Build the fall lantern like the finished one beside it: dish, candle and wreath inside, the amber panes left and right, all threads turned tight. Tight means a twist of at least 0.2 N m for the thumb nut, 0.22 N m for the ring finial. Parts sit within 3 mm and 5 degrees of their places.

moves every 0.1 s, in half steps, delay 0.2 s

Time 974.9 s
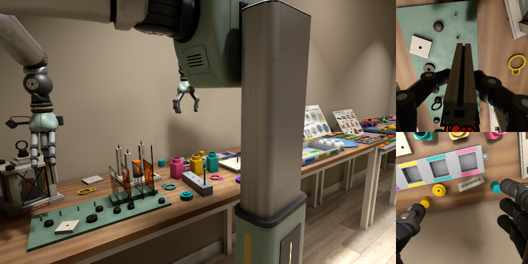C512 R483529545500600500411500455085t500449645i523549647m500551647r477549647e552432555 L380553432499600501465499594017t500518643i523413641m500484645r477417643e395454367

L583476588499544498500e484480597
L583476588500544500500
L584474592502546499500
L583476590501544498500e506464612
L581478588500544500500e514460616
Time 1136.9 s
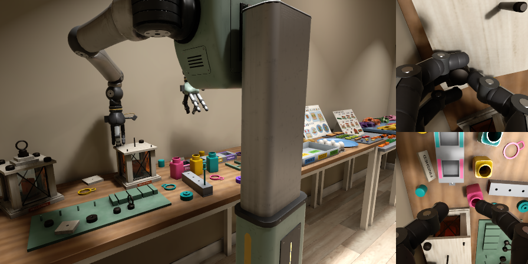C512 R488531540500600500563500422030t500476645i523602629m500523646r477601631e555430555 L401563512499600501510501401018t500515643i523498642m500480647r477494642e408461443

L500500500500620500500t500493497i500496501m500513496r500497501
L500500500500620500500t500494498i500497501m500512496r500497501
L500500500500618500500t500495499i500497501r500497501e515472519
L502500499500616500500t500495499m500513496
L502500499500618500500
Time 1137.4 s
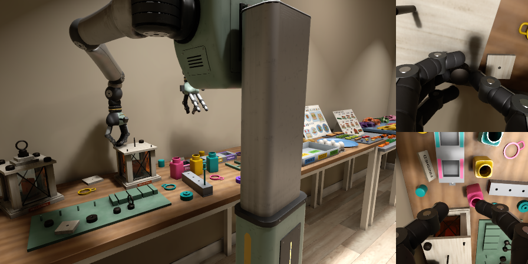C512 R488531540500600500563500422030t500476645i523602629m500523646r477601631e555430555 L401563512499600501417500445019t500517644i523493644m500480647r477490645e410454446

L502500499500616500500t500493498m500513496e509498510
L501500498500616500500e503510503
L501502498499618498500t500494498e501512504
L501502498499618498500e502508506
L501502498500616500500m500512496e503508505
